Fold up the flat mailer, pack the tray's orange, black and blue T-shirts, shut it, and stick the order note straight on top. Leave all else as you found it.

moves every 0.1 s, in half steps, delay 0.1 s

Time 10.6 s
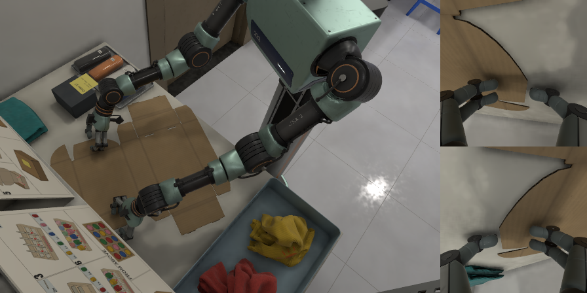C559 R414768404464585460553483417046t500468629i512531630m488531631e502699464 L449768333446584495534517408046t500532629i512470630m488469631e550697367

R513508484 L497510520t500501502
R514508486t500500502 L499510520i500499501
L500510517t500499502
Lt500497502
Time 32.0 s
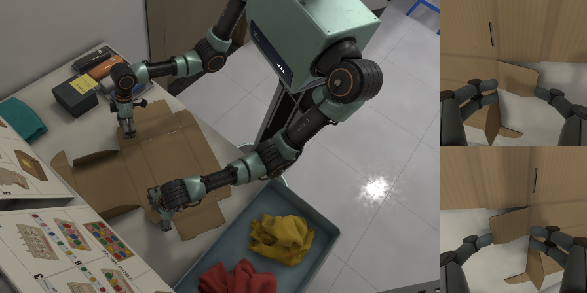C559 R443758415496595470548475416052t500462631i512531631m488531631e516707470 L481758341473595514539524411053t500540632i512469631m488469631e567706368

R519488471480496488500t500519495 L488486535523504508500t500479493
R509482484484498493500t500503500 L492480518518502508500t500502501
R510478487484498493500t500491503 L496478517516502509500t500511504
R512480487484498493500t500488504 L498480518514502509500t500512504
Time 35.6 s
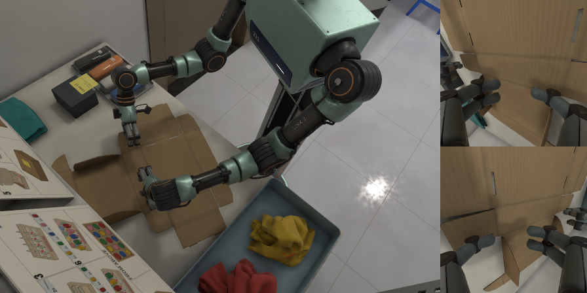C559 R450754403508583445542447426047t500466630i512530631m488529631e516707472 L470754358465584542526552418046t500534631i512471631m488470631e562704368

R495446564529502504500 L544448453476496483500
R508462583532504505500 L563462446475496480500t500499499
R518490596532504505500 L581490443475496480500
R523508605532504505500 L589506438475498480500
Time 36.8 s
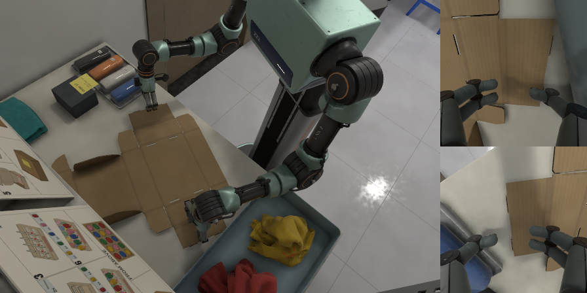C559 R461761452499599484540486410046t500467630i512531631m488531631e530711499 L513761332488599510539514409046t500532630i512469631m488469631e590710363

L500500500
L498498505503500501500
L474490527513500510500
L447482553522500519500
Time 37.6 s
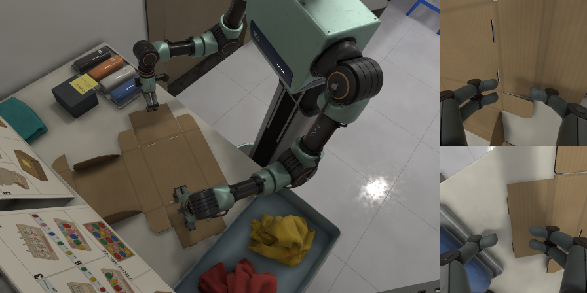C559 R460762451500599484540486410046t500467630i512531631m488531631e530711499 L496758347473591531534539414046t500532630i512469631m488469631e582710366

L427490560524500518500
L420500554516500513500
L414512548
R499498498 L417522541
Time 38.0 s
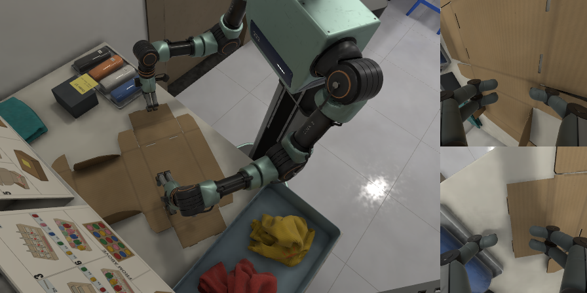C559 R460762451499599484540486410046t500467630i512531631m488531631e530711499 L480757359463582544528555421046t500532630i512469631m488469631e570708371

R490496480497498503500 L448524522
R480492459496498506500 L483524506
R476490449496496506500 L502524499
R475488447496496506500 L506522498
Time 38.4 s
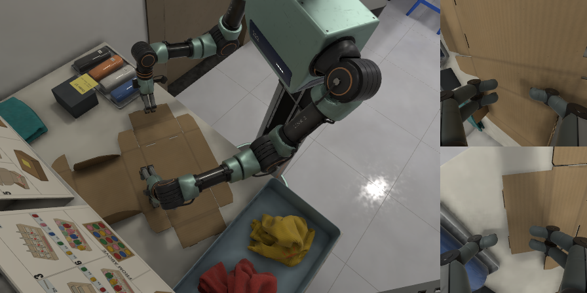C559 R457761446497598482542485410046t500467630i512531631m488531631e528711492 L470762363463582544528555421046t500532630i512469631m488469631e563705372

R476490449496496506500 L504514499
R472492449496496506500 L503512503502500499500t500503501
R468496450496498506500 L499512509
R465500449496498506500 L498510516t500504502
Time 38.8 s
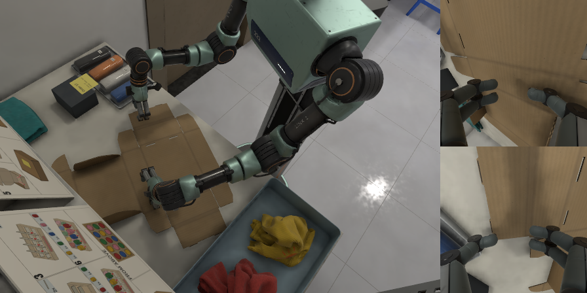C559 R451759435494598479545484412046t500467630i512531631m488531631e524711482 L470763363462582543528554421043t500530628i512469631m488469631e563705372

R465506454 L495510521t500504502
R464512456 L493512526
R461516459 L493512526
R464516462 L495512526
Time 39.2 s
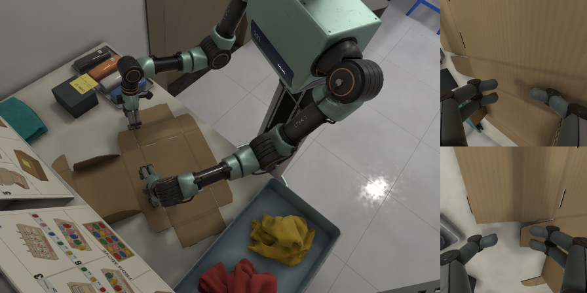C559 R444761425493597478546484413046t500467630i512531631m488531631e518708473 L468763365463583542528553420047t500533629i512469631m488469631e562705374

R476510477
hold
Lt500500502
hold
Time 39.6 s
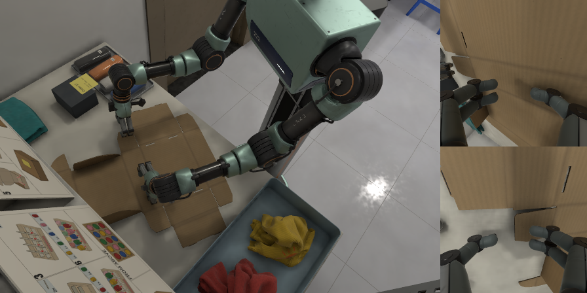C559 R440763421492597478546484413046t500467630i512531631m488531631e515706471 L467763367463583541529553420047t500534629i512469631m488469631e561705375

R500500500 Lt500499501
hold
R501500497 Lt500498501
R509510479 Lt500498501
R516520464
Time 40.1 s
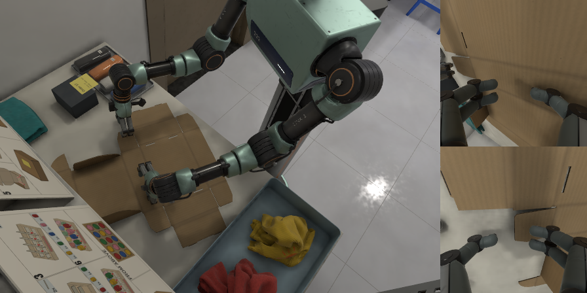C559 R440763420492597478546484413046t500467630i512531631m488531631e515706471 L468763367463583541528553420047t500533630i512469631m488469631e561705375

R514524471499500503500 L504512509t500499500
R508522486
R504514494
R503504492
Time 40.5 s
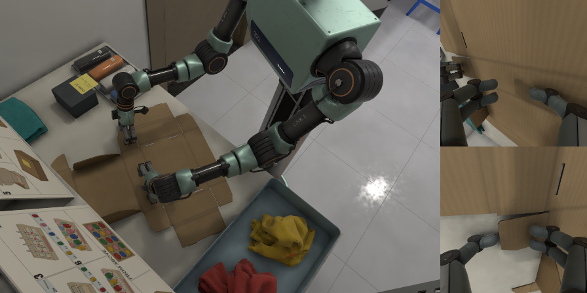C559 R443768415491597477546484413046t500467630i512531631m488531631e517706467 L467763367463583542528553420045t500531629i512469631m488469631e561705375

R506502489 Lt500501501
R508500486t500501500
R508494486 Lt500501502
R505488492499500498500t500503499
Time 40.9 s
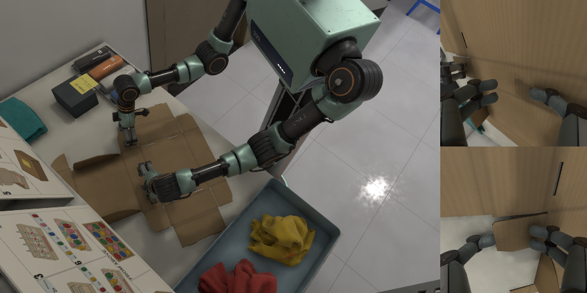C559 R444768413491597477546484413047t500466630i512530630m488531631e518706465 L467763367463583542528553420046t500532629i512469631m488469631e561705375

R501482497
R501480497
R501478497495500498500t500499500
R503474497492498497500t500499500
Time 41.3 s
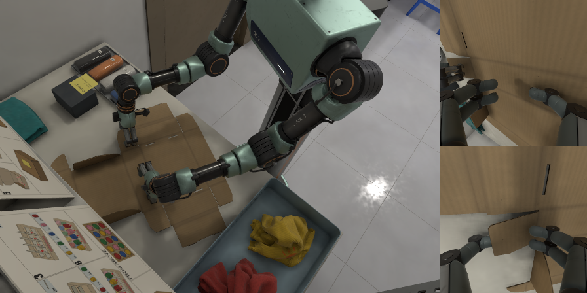C559 R444765412492597477546483413045t500468629i512531631m488531631e518706465 L467763367463583542528553420046t500532630i512469631m488469631e561705375

R503474497492498495500
R502474495490498495500
R503474492487498494500
R506476489487498494500t500501500
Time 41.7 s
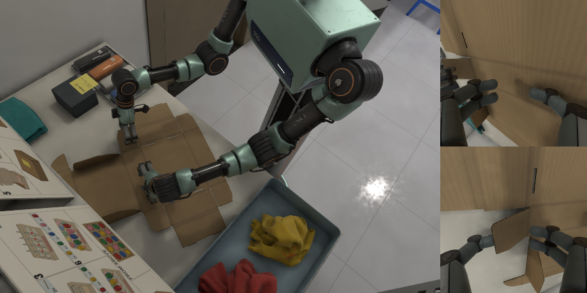C559 R445760411495596471546477415046t500467629i512531631m488531631e517706466 L467763367463583542528553420046t500532630i512469631m488469631e561705375

R508476486486496492500
R509476484486496492500
R509478484484498493500
R509480484484498493500
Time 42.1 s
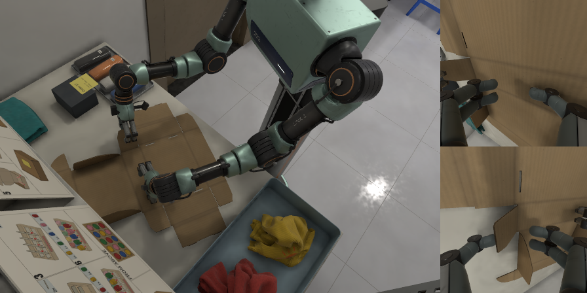C559 R447755408500592462547466418046t500468630i512531631m488531631e516706468 L467763367463583542528553420046t500532630i512469631m488469631e561705375

R509480486484498493500
R509482484486496492500 Lt500500501
R510494481489498494500t500501500
R512504476492498497500
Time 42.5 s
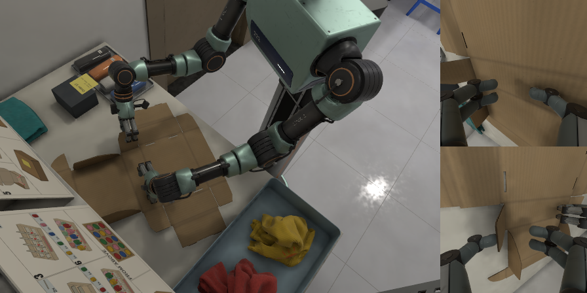C559 R449751404506588452546455423046t500468630i512531631m488531631e515706469 L467763367463583542528553420046t500532630i512469631m488469631e561705375

R513512473492498497500
R514512471492498497500t500500501m500499500
R518506463492498497500t500501500i500499500
R522504457492498497500t500499500i500496500m500496500
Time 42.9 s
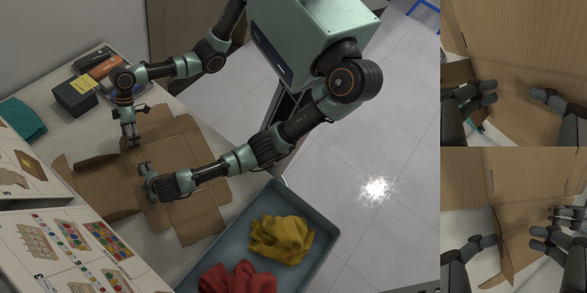C559 R451753398509585448546450427046t500468630i512531631m488531631e516706467 L467763367463583542528553420046t500532630i512469631m488469631e561705375

R520514458492500497500i500495500m500495500
R516526464492500497500i500491500m500491500
R513534472490498495500i500495500m500495500
R509536479490498495500i500495500m500495500
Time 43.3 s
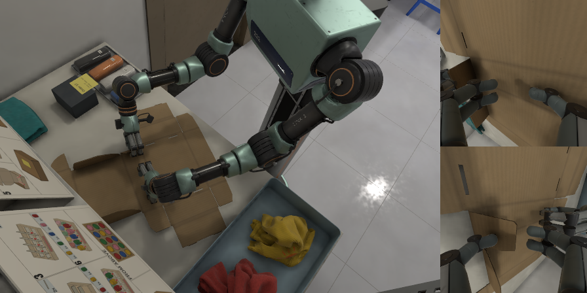C559 R456757389512581442545444430040t500467630i512524631m488524631e517705463 L467763367463583542528553420045t500531630i512469631m488469631e561705375

R508536486i500495500m500495500
R505530490495500498500i500495500m500495500 L506508504504500500500
R503524492t500499501i500495500m500495500 L516490481496498495500
R505528492t500502500i500499499m500499499 L526472451486496491500
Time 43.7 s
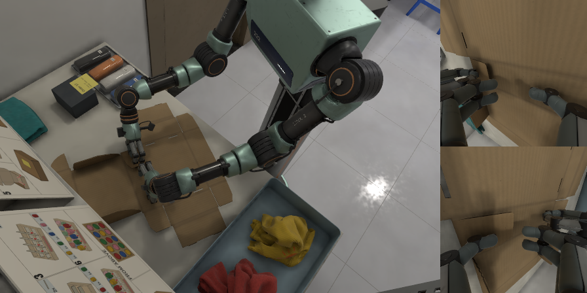C559 R457762386513578439544441433034t500468629i512519631m488519631e516704462 L468763367463583542528553420045t500532630i512469631m488469631e561705375

R507528491t500511498i500491497m500491497 L530474422479496489500
R510530494t500517494i500486493m500486493 L534498412476496488500t500500499
Rt500519493i500483492m500483492 L537508406474494489500
Rt500514496i500489494m500489494 L539508408474494489500
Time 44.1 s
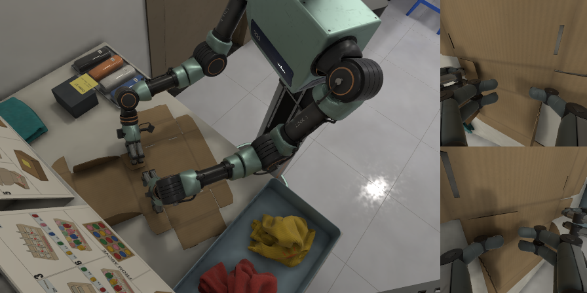C559 R456764386512579440545442432007t500484622i512508626m488508626e515704461 L475760351469592526535536414046t500532631i512469631m488469631e565706370

Rt500495509i500510506m500510506 L540506409475494486500t500500499
Rt500490511m500514507 L537504417476496488500
R507506502t500487511 L523502448484498493500
Rt500487509 L510502481
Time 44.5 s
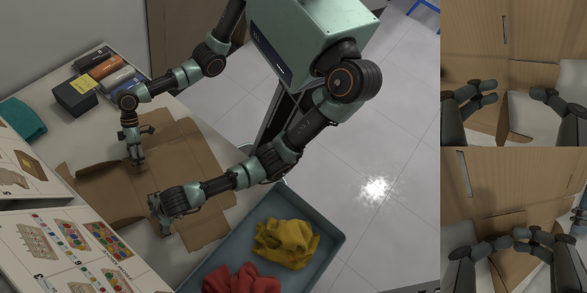C559 R457765385514578439545440434007t500489626i512513630m488513629e515704461 L483762333477597509540518410046t500532630i512469631m488469631e567706364

Rt500488508
Rt500487507
hold
Rt500487505 L498500501
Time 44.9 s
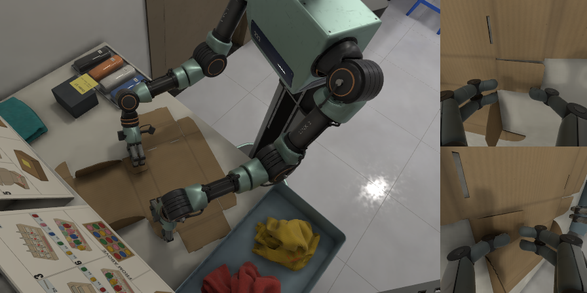C559 R457764384513578439545440434013t500486630i512515631m488516630e516704461 L484762332477597508541517410046t500532630i512469631m488469631e567705364

Rt500487504
hold
Rt500486504
hold
Rt500486504 L502500499
R502514510t500486504 L509504490500498500500
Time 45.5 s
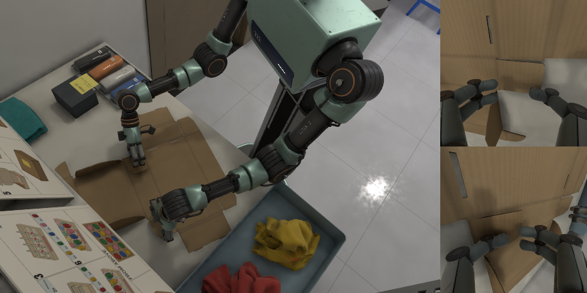C559 R457764384513578439544440433014t500484629i512515631m488516630e516704461 L484762332477597508541517410046t500532630i512469631m488469631e567705364

R502512510t500486504 L516506481500496500500
Rt500487504 L521508477500496500500
L520508479500496500500
L511512489
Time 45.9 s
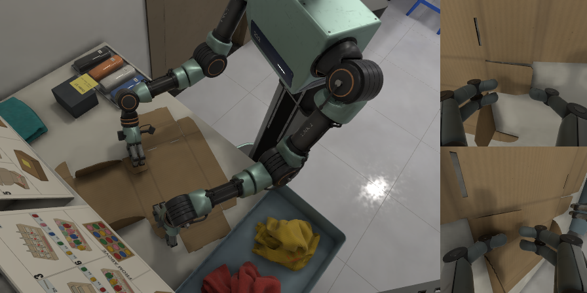C559 R457763384513578439544440433018t500481630i512515631m488516630e516704461 L488764327477597508543517411046t500532630i512469631m488469631e571706361

L502514499
R502514510t500490504 L498516505
L495512508
Rt500491504 L492506512
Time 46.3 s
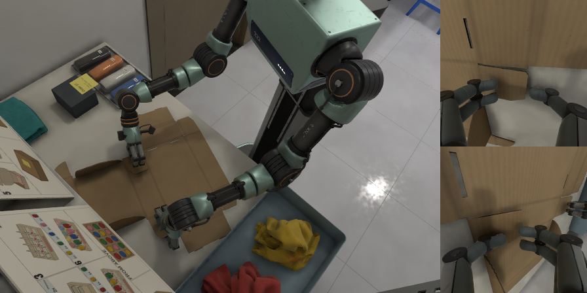C559 R457763384513578439544440433018t500481630i512515631m488516630e516704461 L488767327477597508543517412046t500532630i512469631m488469631e571706361

R502514512 L491502516
R498514518t500492504 L490500519
R496514523 L489498521
R495514526t500493503 L490498523
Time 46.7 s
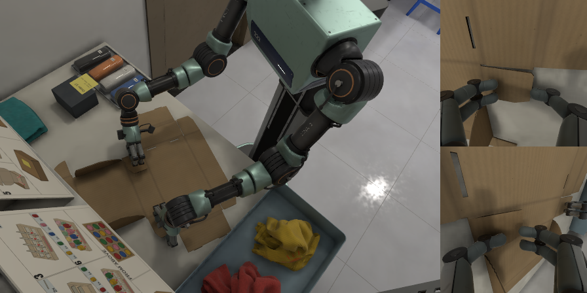C559 R456763385513578439545440433018t500481630i512515631m488516630e516704462 L486768330477597507543517412047t500533630i512469631m488469631e570706363

R495514526 L490498523
R497514525t500494503 L490500523
R497514525 L489500521
R497514525t500495503 L489500521t500497500
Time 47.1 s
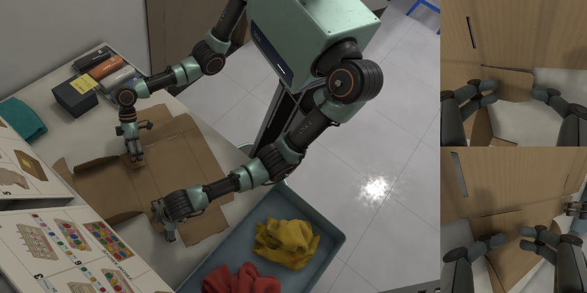C559 R454763389513578439545440433017t500481630i512515631m488516630e514705465 L484768334477597507543517412048t500534630i512469631m488469631e568706366

R495514521 L491496521t500497499
R499514515 L494488517503500501500t500496499
Rt500494503 L494482513505502502500
R505514507 L495480510505502502500
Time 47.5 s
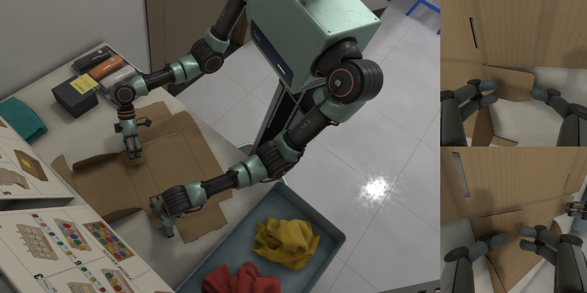C559 R453764392513578439545440433016t500482630i512515631m488516630e513705466 L483766336476597509543518412048t500534630i512469631m488469631e568706368

R505514507 L495478510505502502500t500495499
R504514509 L494476513506500504500
Rt500494503 L493474516508502503500
Rt500494503 L494476517508502503500t500495499
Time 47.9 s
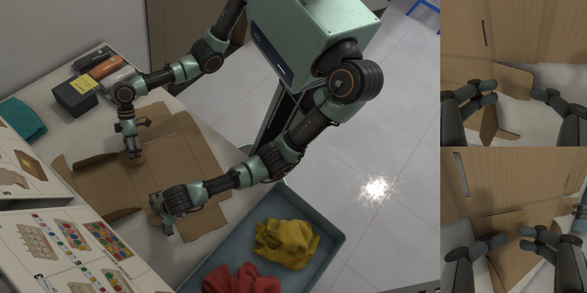C559 R453764392513578439545440433016t500483630i512515631m488516630e513705466 L482761337474596512542523412047t500533629i512469631m488469631e568706367

R505514507 L492474518510502503500
L491476521510502505500
R505514509 L489478521513502506500
R504514509 L490480523514502508500
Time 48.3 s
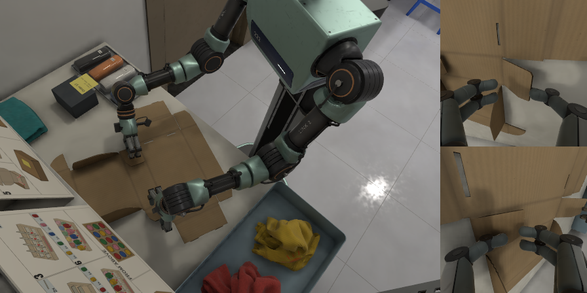C559 R453764392513578439545440433016t500483630i512515631m488516630e513705467 L481755340471594519540529413045t500531628i512469631m488469631e568706366

L492480523513502506500t500497501
L492482523515504505500
R505514507 L489482521516504507500t500499502
R503514507 L491482521514502508500t500500501
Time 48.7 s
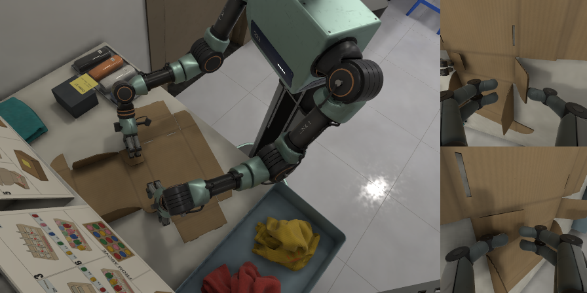C559 R453764393513578439545440433015t500484630i512515631m488516630e513705467 L479752345467590528536540416043t500529629i512469631m488469631e568706365

L492486523514502508500t500501501
L489500526511502506500t500501500
Rt500492503 L485510527508502503500t500502500
L484516530506502504500
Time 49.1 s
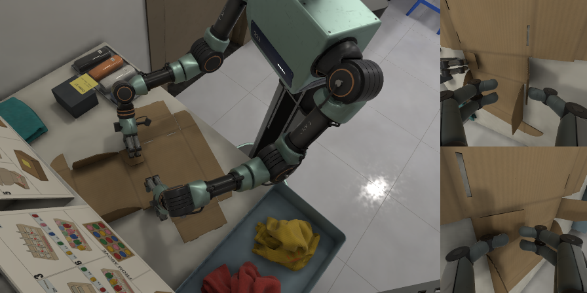C559 R453764393513578439545440433015t500484630i512515631m488516630e513705467 L477751350464586536534548419044t500531630i512469631m488469631e568706366

Rt500491504 L484514532506502504500i500501500m500501500
R505514507 L482510541508502503500
L478508547508502503500t500498500i500505500m500505500
L476516544508502503500i500505500m500505500
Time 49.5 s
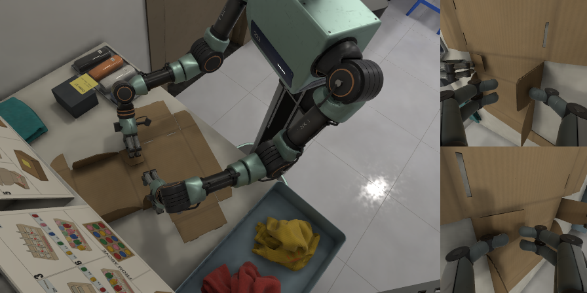C559 R453764393513578439545440433015t500484630i512515631m488516630e513705467 L473754357462583541531553421044t500532630i512470631m488471631e565706370

Rt500490504 L480526536508500505500i500510500m500510500
L485534527508500505500t500495498i500502499m500502499
R505508507499498498500t500484503i500505500m500505500 L489536521508502503500t500493498i500502499m500502499
R508492503502498499500t500479503i500508500m500508500 L493534516505502502500t500493498i500501498m500501498
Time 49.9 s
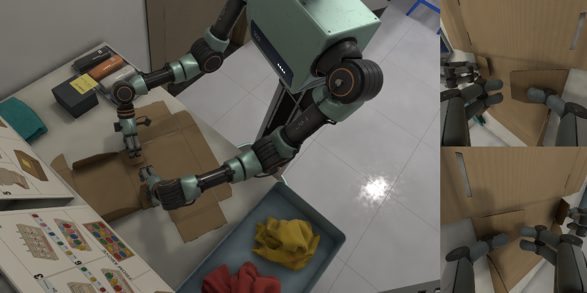C559 R453764393513578439545440433015t500484630i512516631m488516630e513705467 L469759363460580545529558424034t500528629i512476630m488477630e564705371

R508476499504498500500t500479503 L494530511505500502500t500495499i500502499m500503499
R509462495504498500500i500505500 L497520510t500496499i500503499m500503499
R504458500505498502500t500487498i500509500m500509500 L502520510t500498501i500504500m500504500
R494468517507498502500t500495498 L502520510t500498501i500504499m500504499
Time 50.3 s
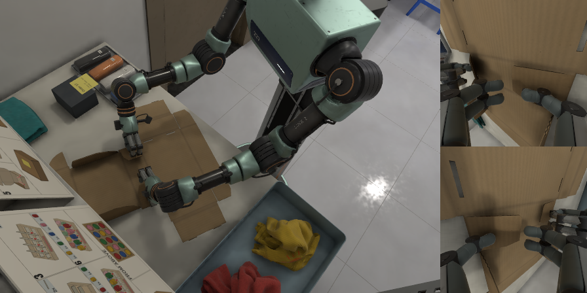C559 R454757392513581442547444432047t500461632i512525631m488525630e515705465 L467763365459579546528559424022t500518625i512479629m488479629e562705371

R483480534508500503500t500503498 L503520507t500498501i500505499m500505499
R477482541508502503500t500509499 Lt500498501i500505499m500505499
R479476547510502505500t500509499 Lt500498502i500505499m500505499
R486456553519502505500 Lt500498502i500505499m500505499
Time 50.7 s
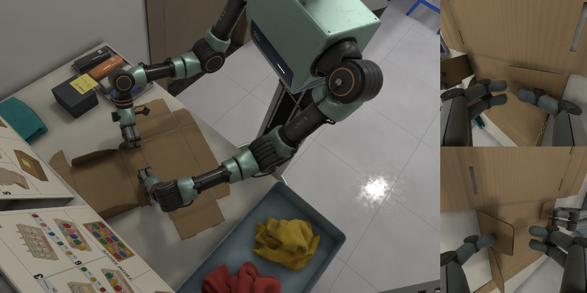C559 R450753400510584447548449428048t500465630i512530631m488531630e514706469 L467764365459579546528559424010t500512624i512484628m488485628e562705371

R494448562528502506500 Lt500498502i500505499m500505499
R503468580533504507500 Lt500507506i500498503m500498503
R509496595533504507500 L508498499502500499500t500516507i500491503m500490503
R512508603531504507500 L515466488497500497500t500523509i500488503m500488503
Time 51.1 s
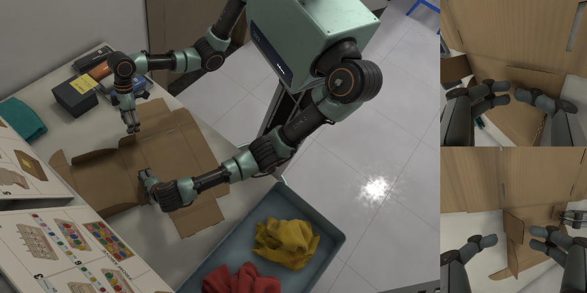C559 R450747417505594466548468418046t500468630i512531631m488531630e516707473 L467764365459579547528559424011t500513627i512485630m488485630e562705371

R514512602528504506500 L521442472492498495500t500517506i500495501m500495501
R523524598526502505500 L523446461490498495500t500516500i500491500m500491500
R532538588519502504500 L525470460492498495500t500507499i500491500m500490500
R541554578 L525480458492498497500t500503499m500491500
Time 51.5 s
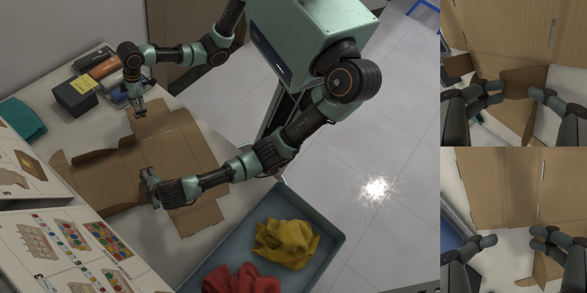C559 R452751435500598482547484413046t500468630i512531631m488531630e520710480 L471756359462583541531554421039t500533632i512476630m488476631e565706371

R541556561 L526476458491498493500t500499499i500495500
R526534533 L534458461484498487500t500498498
L546448459478498481500
L566468455477496479500
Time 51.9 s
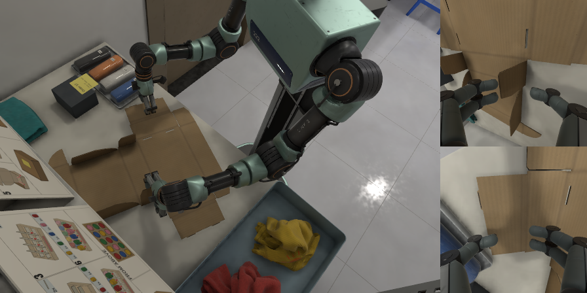C559 R459760446500599484547486413046t500468630i512531631m488531630e529711493 L479748349469590531536541416046t500533629i512469631m488469631e568706367

R502498499502500499500 L584494450477496479500
L592508449477496479500
L593512451477496479500
L592524460481498484500
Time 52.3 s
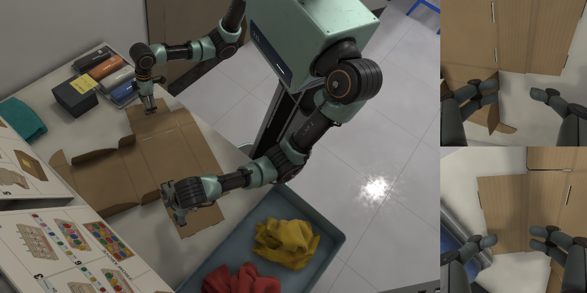C559 R459760446500599484547486413046t500468630i512531631m488531630e528711492 L497748339482597515544521413046t500533629i512469631m488469631e577709366

L590538472487498488500
L587554486493500492500
L574556497
L543534500500500500500
